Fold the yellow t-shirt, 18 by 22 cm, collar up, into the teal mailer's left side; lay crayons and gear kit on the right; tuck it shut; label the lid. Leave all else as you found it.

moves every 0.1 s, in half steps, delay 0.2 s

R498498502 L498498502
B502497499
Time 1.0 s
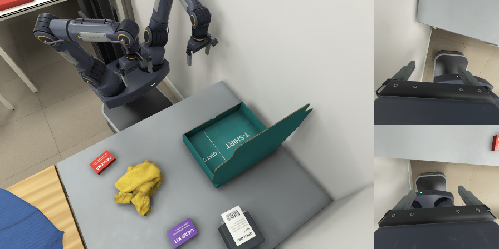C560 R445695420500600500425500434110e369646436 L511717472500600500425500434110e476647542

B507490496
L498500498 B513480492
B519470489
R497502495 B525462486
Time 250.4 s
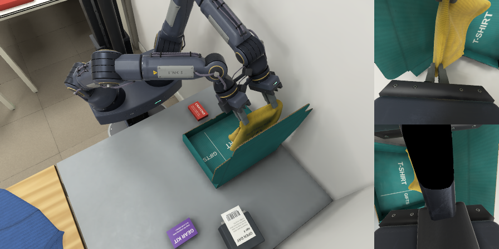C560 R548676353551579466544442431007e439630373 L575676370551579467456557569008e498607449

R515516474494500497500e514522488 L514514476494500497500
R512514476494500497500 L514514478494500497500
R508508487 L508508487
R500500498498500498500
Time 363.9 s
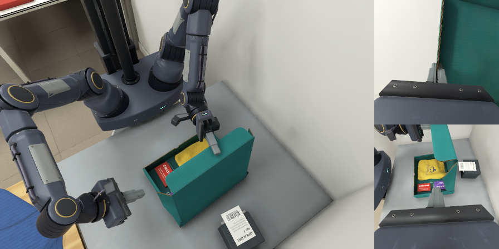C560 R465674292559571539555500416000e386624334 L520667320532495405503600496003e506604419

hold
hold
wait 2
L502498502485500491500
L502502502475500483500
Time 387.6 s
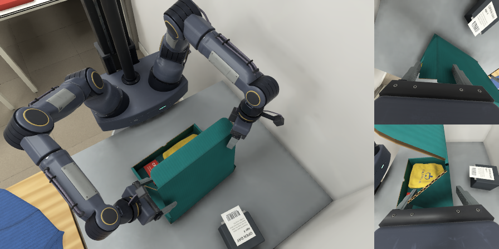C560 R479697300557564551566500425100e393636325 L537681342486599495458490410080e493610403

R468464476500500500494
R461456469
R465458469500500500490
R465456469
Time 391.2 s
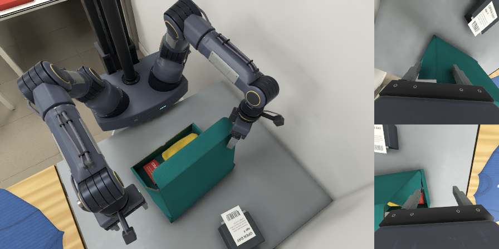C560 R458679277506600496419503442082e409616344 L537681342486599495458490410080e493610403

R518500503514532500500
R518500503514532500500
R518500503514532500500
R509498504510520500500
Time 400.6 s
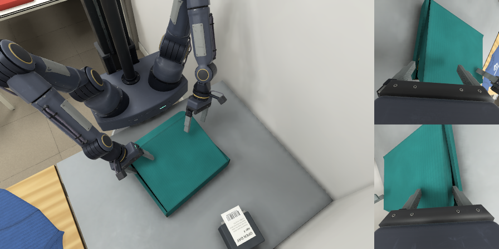C560 R455720332547588508424545453079e386608354 L505711371485588455442455432110e500596443

hold
hold
hold
L500498498
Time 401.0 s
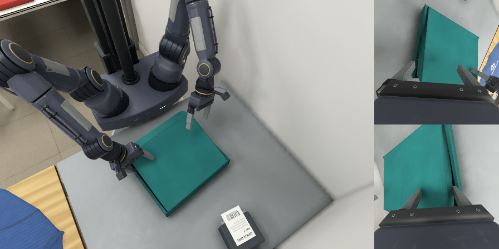C560 R455720332547588508424545453079e386608354 L507706371485588455442455432110e498596447

L499496492502500500500
L497494483504500503500e495500481
L494492477508498503500e497502473
L494490466509498504500e494502464
L491492460513498504500e494506454
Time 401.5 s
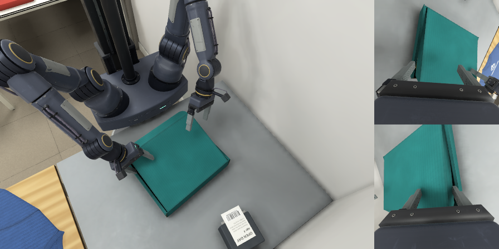C560 R455720332547588508424545453079e386608354 L507705369484588456442456431110e498596444

L488492453517498505500e495508446
L485494449519496505500e497512438
L479498447523492506500e498516433
L477502447528490505500e503522427
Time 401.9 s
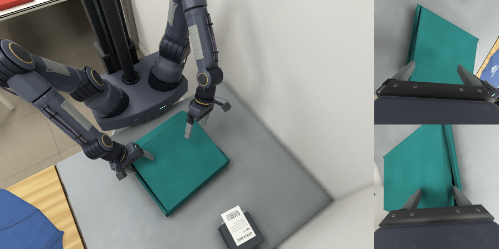C560 R455720332547588508424545453079e386608354 L505704360482592465445461426110e496597435

L475506445530488503500e507530424
L475510445530484501500e512536421
L477512447530478501500e516542422
L479514447533474500500e522550421
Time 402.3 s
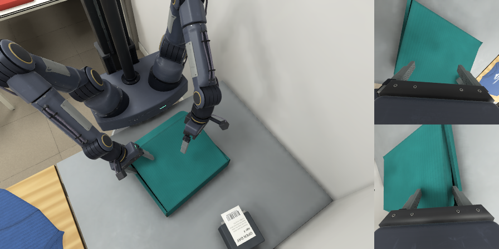C560 R455720332547588508424545453079e386608354 L500704348480597483452476416110e497602419

L482516450533470498500e528558422
L490514452529464495500e531564428
L498514455527460495500e534568435
L505514458525456494500e537574440
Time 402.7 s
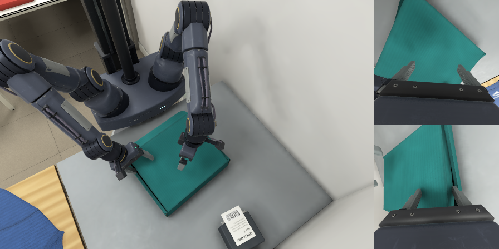C560 R455720332547588508424545453079e386607354 L495708336482598504468499405110e501612402

L513514464523454494500e540574448
L522514469523452494500e539576454
L529512477521452494500e537572464
L531514483519452493500e534568471
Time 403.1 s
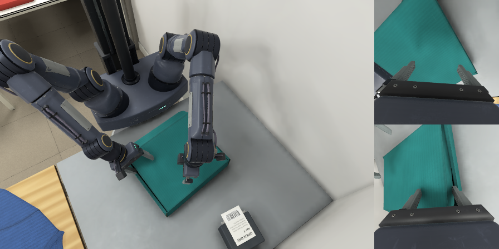C560 R455720332547588508424545453079e386608354 L496711326483597519500519402110e509628389

L536514490519452493500e531566477
L535514496517456495500e527558483
L533512500517462497500e523554488
L528510503513470498500e518542489
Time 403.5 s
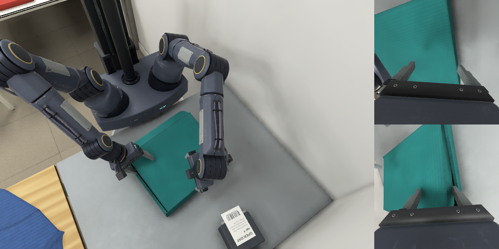C560 R455720332547588508424545453079e386607354 L503714322479594527535534413110e516643383

L522510504511476498500e514534492
L515506505507484497500e507522493
L508504503504492499500e503516496
L504500503
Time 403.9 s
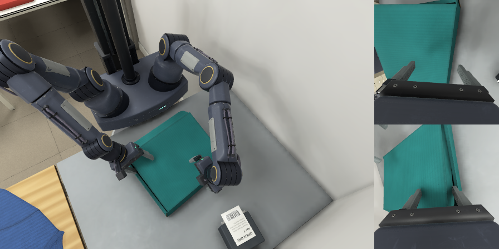C560 R455720332547588508424545453079e386607354 L509717322473591532556541428110e521652381

hold
hold
L492516511
L487534518
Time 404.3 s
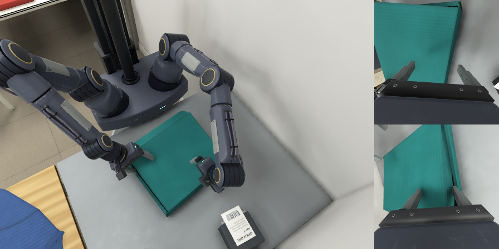C560 R455720332547588508424545453079e386607354 L511717322473591532559542431110e521653381

L486540520
L486538520
L489528516
L492518513
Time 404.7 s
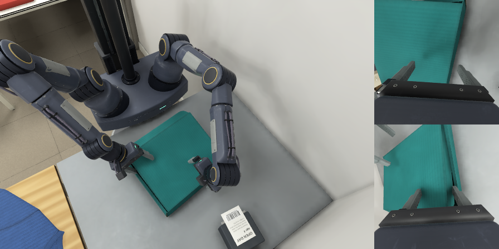C560 R455720332547588508424545453079e386607354 L508723324473591532559542431110e524653382

L492514511
L492512509
L495506507
hold
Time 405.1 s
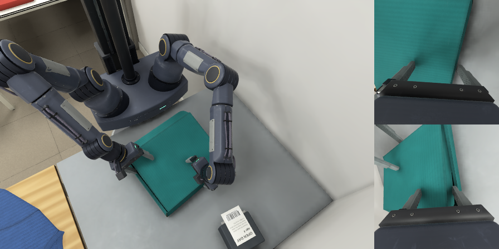C560 R455720332547588508424545453079e386607354 L506729327473591532559542431110e525652383

hold
hold
R498476500
R494452497 L500500502
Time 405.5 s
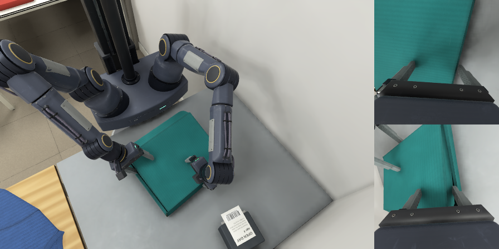C560 R455720332547588508424545453079e386607354 L506730328473590533559543431110e525652383

R492442497
R493448503500498502500
R493466529497496508500
R493486564494494513500
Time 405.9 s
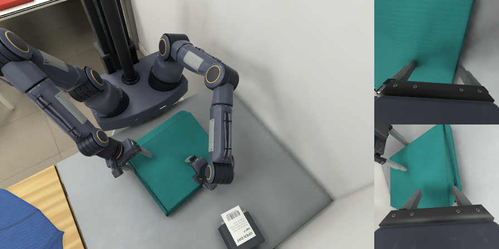C560 R454710331547588508424545453079e383604360 L506729328472590533558543431110e525652383

R492494580491492517500
R491494582489490518500
R492494580491490519500
R492494578491492519500
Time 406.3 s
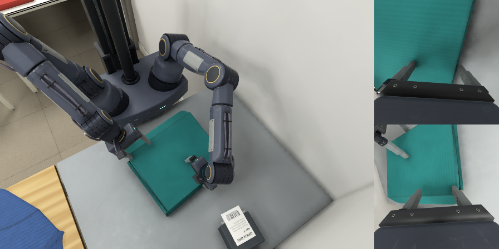C560 R452707344537593505422534447079e381601370 L506730328472590533558543431110e525652383

R492494580491492519500
R494496578491492517500
R511514577491494517500
R529530574489496516500
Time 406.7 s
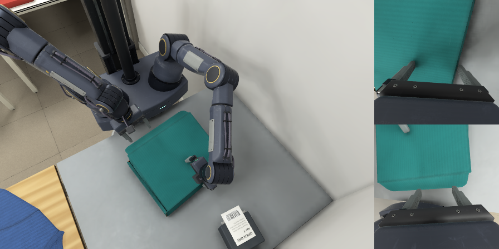C560 R451706361524597499422518440079e379599377 L506730328472590533559543431110e525652383

R540538574489498516500
R538538570489498514500
R523542541492498509500
R508546512
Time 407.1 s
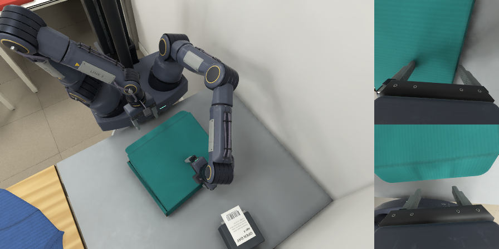C560 R457713377511599491423503436079e394598373 L506730328472590533558543431110e525652383

R502548498
R503544496
R502526498
R500508500
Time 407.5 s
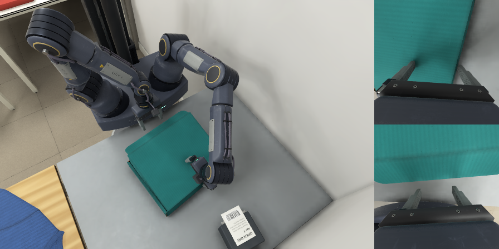C560 R459723380509599489424500436079e411599373 L506730328472590533559543431110e525652383

hold
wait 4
R500500500
hold
hold
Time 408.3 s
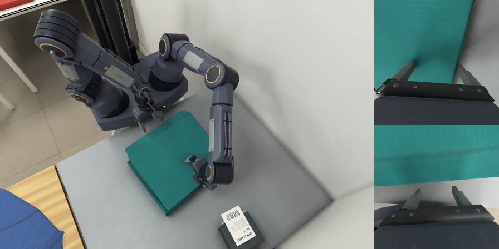C560 R460725380509599489424500436079e416600372 L506730328472590533559543431110e525652383

hold
R505500493
R513500486
R515502482
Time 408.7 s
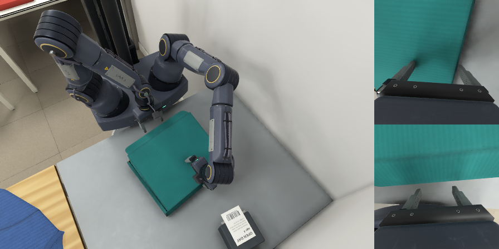C560 R460725379509599489424500436079e416600372 L506730328472590533559543431110e525652383

R513502482
R511500486
R510500490
R512498490
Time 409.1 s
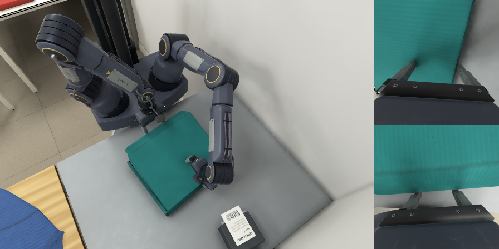C560 R463726375509599489423500436079e417601370 L506730328472590533559543431110e525652383

R512498488
R512498488e499508486
R512498488e499508486
R512498488e500504490
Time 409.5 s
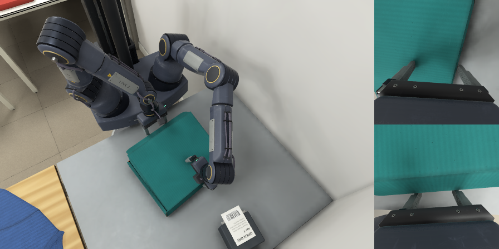C560 R465726373508599490423500436079e418602369 L506729327472590533558543431110e525652383

R510496488e501502492
R510494490
R510492490
R510492490
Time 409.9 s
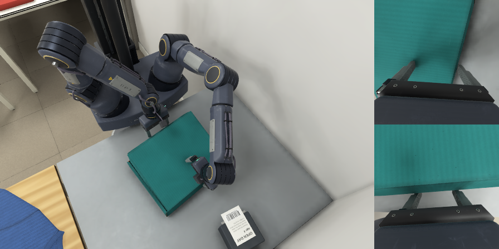C560 R467726371508599490423500436079e418604366 L506728327471590533558544431110e525653383

R510490490
R510490492
R510488492
R510488490
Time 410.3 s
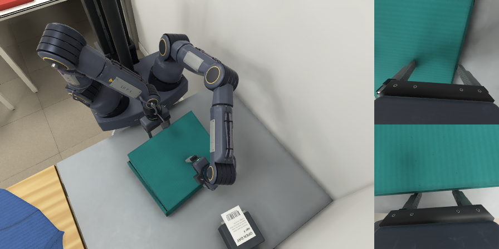C560 R468725369508599490424500436079e418604365 L506728327471590533558544432110e525653383

R510488490
hold
hold
R504494499
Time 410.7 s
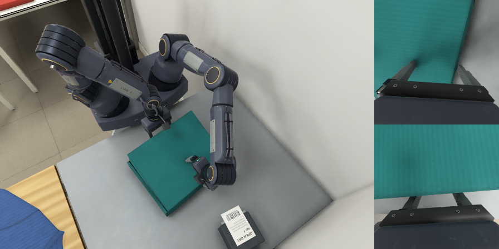C560 R469724367508599490423500436079e418604364 L506728327471589534558545432110e525653383

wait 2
R504498499500500498500
R504502499 L495516505495500495500
R504504499502500500500 L495516505493500493500
R504504499
R504504499500500500500 L495516505
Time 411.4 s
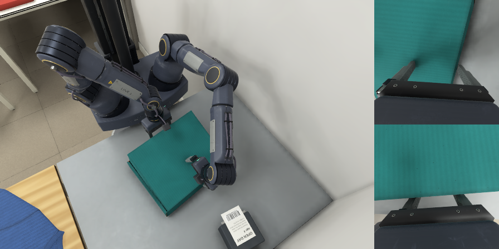C560 R469725367508599490423500436079e418605364 L506728327471590534558544432110e525653383

R504504501500500500500 L495516505495500495500
R504504501502500500500 L495514505493500495500
R504504501
R502504498502500500500 L497512504495500495500
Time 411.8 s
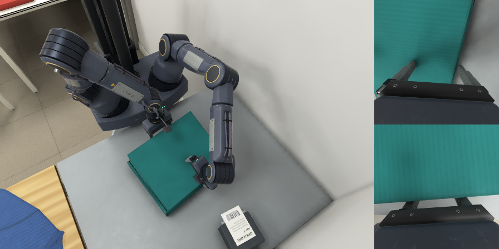C560 R470727367506599492423500436079e420606363 L506729327472591532559543431110e525652383

R502504500 L497512504495500495500
R502502500 L497512504495500493500
R502500498500500500500 L497512506495500493500
L495514505493502495500
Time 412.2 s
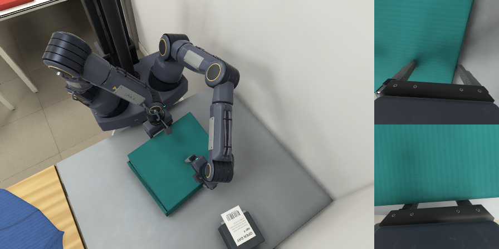C560 R470729367505600494423500436079e422607361 L506729328473591530559540430110e526651384

R502496498500500500500
R502496500502500500500 L497512504495500495500
L497512504493500493500
hold
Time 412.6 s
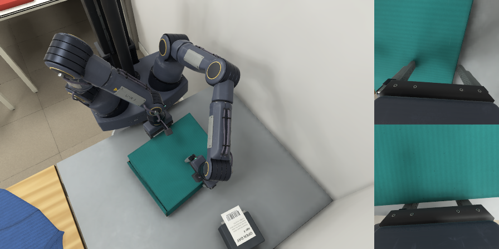C560 R470730367504600495423500436079e422607361 L506730328475593529559538429110e526650385

R504498499500500500500 L497514506495500495500
L497516506495500495500
L497516506493500493500
R504496499500500498500
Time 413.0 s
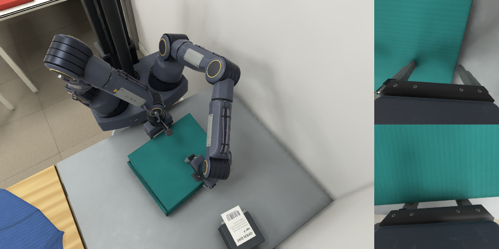C560 R469730367503600496423500436079e422608360 L506730328477593527560536429110e526648386

hold
hold
hold
hold
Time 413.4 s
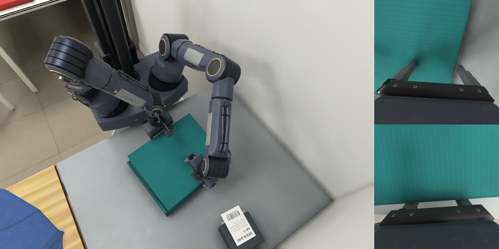C560 R469730367503600497424500436079e423608359 L506730328478594526561534428110e526647386

L495518505495500495500
R504494499500500500500
L495520505495500495500
L495520505495500493500
R504492499 L495520505493500493500
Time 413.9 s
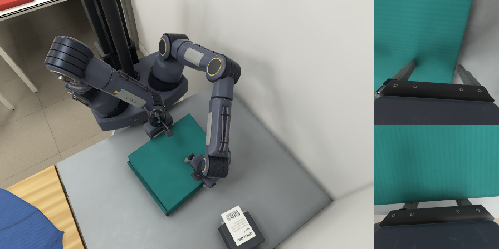C560 R469730368502600497424500436079e423608359 L506730328478594525561533428110e526647386

hold
L495520505493500493500
R505494497500500500500 L495522505
L495522505493500493500
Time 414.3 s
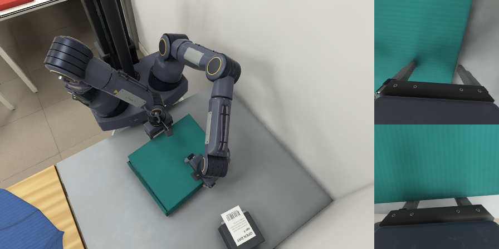C560 R469730368502600497424500436079e423608359 L506730328479595524561532428110e526646386

R507494497
L495522505
R507492497500500498500
hold
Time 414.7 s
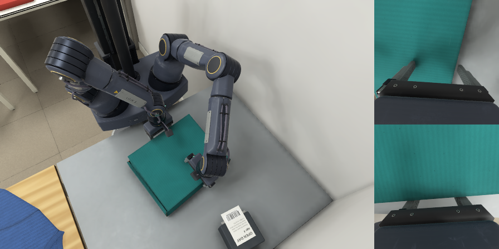C560 R469730368502600498423500436079e423609359 L506730328480595523561530427110e526646387

L495522505
hold
hold
hold
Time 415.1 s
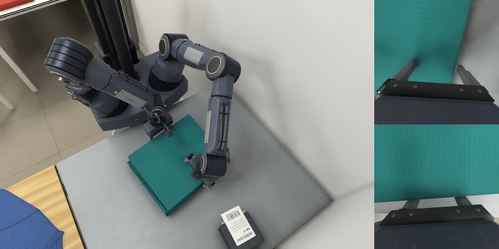C560 R469730368501600498424500436079e423609358 L506730328480595523561530427110e526646387

R505494497
hold
R504492499
R504492499
hold
R504494499
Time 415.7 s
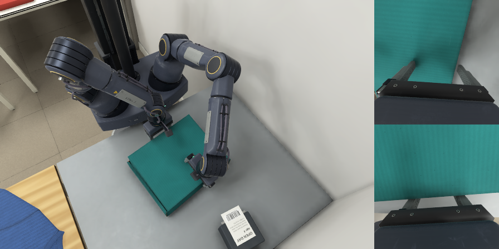C560 R469730368502600498424500436079e423609359 L506730328480595523561530427110e526646387

hold
R504494499 L495518505495500495500
hold
L497514504495500495500
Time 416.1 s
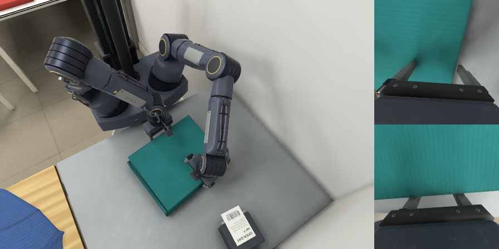C560 R468730369502600498424500436079e422609359 L506731328481595523562530427110e526646387

hold
hold
R502494500
R497492506
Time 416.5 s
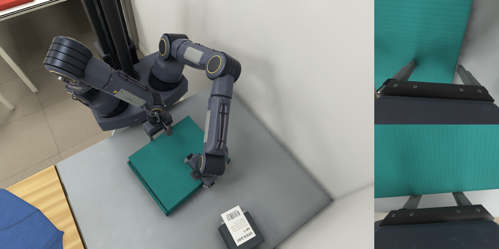C560 R468730369502600498424500436079e422608359 L505731328481596522562529427110e526645387

R492492509
R490490512
R492476509
R493460503 L497504504
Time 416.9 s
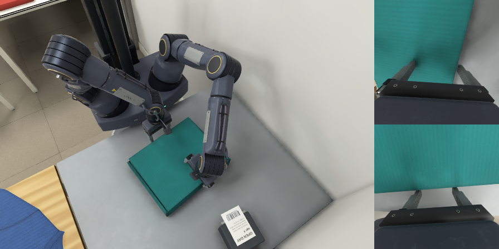C560 R467729370502600498423500436079e421607360 L505732328482596521562528427110e526645387

R494452499502500502500
R496456497
R509474485502500502500
R519492471
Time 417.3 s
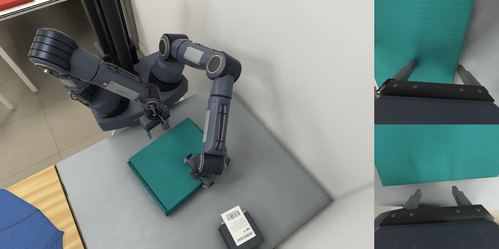C560 R466720370501600498423500436079e414605362 L505733328482596521562527427110e526645387

R525500464502500500500
R522502465502500500500
R514510478
R503520494
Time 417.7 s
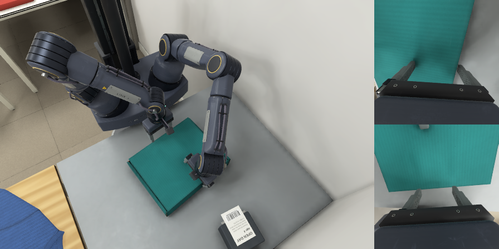C560 R470718364501600500424500436079e413605359 L505733328482596521562527427110e526645387

R500526502500500500500
R500524502
R500520502
R500514502
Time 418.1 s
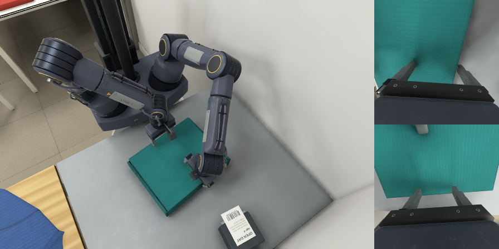C560 R472723362500600500423500436079e417608357 L505733328482596521562527427110e526645387

R500512502
R500512502
R500512502
R500514500
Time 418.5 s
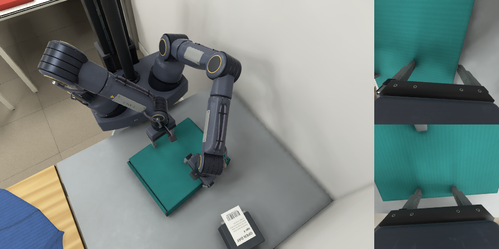C560 R472726362500600500423500436079e419609356 L505733328482596521562527426110e526645387

R500514500
R500512502
R498508502
hold
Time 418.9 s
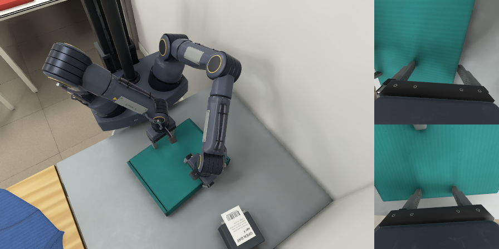C560 R472729362500600500423500436079e422610355 L505733328483596521562527426110e526645387

hold
R500502502 L502486498
R500504502 L505472495
R498506502 L505466493
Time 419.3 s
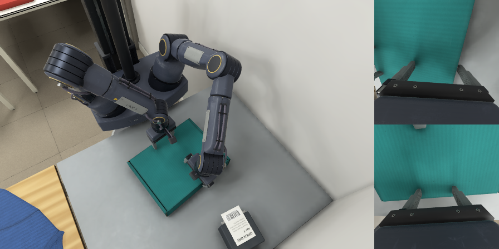C560 R472730362500600500423500436079e422610355 L505733328483596521562527426110e526645387

R498506502 L505468493
R500506502 L505468493e500500500
R500506502 L505468493
R500506502 L507470495
